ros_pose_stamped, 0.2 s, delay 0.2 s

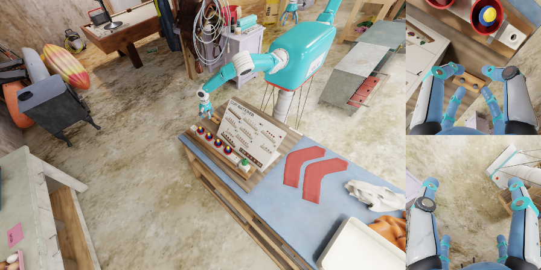R 309 -374 1235, 1 1 -100, 1 100 1, 126, tips 0 -73 123, 72 0 123, 0 72 123, -72 0 123. L 221 687 1002, 2 0 -100, 27 96 0, 41, tips 0 27 123, 28 0 123, 0 -27 123, -28 0 123. Base. Camera -470 1189 1849, 53 -34 -78, -66 -74 -14
right_pose: {position: {x: 0.3094, y: -0.3744, z: 1.2354}, orientation: {x: 0.007, y: 1.000, z: 0.007, w: 0.006}}
right_gripper: {position: 0.1261}
right_thumb: {thumb_x: 0.0000, thumb_y: -0.0726, thumb_z: 0.1232}
right_index: {index_x: 0.0724, index_y: 0.0000, index_z: 0.1233}
right_middle: {middle_x: 0.0000, middle_y: 0.0724, middle_z: 0.1233}
right_ring: {ring_x: -0.0725, ring_y: 0.0000, ring_z: 0.1232}
left_pose: {position: {x: 0.2212, y: 0.6865, z: 1.0016}, orientation: {x: 0.134, y: 0.991, z: 0.001, w: 0.011}}
left_gripper: {position: 0.0409}
left_thumb: {thumb_x: 0.0000, thumb_y: 0.0269, thumb_z: 0.1230}
left_index: {index_x: 0.0277, index_y: 0.0000, index_z: 0.1233}
left_middle: {middle_x: 0.0000, middle_y: -0.0274, middle_z: 0.1233}
left_ring: {ring_x: -0.0280, ring_y: 0.0000, ring_z: 0.1233}
base: {forward: 0.0000, left: 0.0000, turn_left: 0.000}

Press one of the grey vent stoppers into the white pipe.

right_pose: {position: {x: 0.3096, y: -0.3744, z: 1.2354}, orientation: {x: 0.007, y: 1.000, z: 0.007, w: 0.007}}
right_thumb: {thumb_x: 0.0000, thumb_y: -0.0725, thumb_z: 0.1232}
right_index: {index_x: 0.0723, index_y: 0.0000, index_z: 0.1233}
right_middle: {middle_x: 0.0000, middle_y: 0.0723, middle_z: 0.1233}
right_ring: {ring_x: -0.0723, ring_y: 0.0000, ring_z: 0.1233}
left_pose: {position: {x: 0.2669, y: 0.6200, z: 0.9452}, orientation: {x: -0.140, y: 0.990, z: -0.004, w: 0.007}}
left_gripper: {position: 0.0236}
left_thumb: {thumb_x: 0.0000, thumb_y: 0.0175, thumb_z: 0.1200}
left_index: {index_x: 0.0144, index_y: 0.0000, index_z: 0.1192}
left_middle: {middle_x: 0.0000, middle_y: -0.0140, middle_z: 0.1193}
left_ring: {ring_x: -0.0146, ring_y: 0.0000, ring_z: 0.1193}
